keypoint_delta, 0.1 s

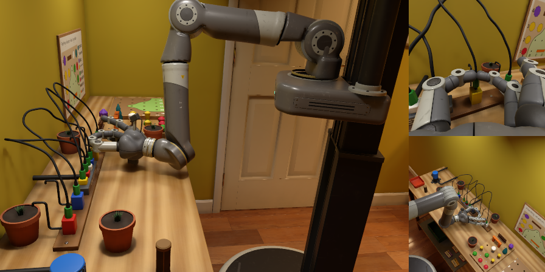R -328 391 977, -98 -6 18, 18 0 98, 0, tips 0 -13 159, 30 95 176, 0 8 162, -30 95 176. Camera 481, 2 35 94, 100 -6 0

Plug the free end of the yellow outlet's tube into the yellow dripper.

R503511499501502501501502501t500525480i500500500m500462465r500500500
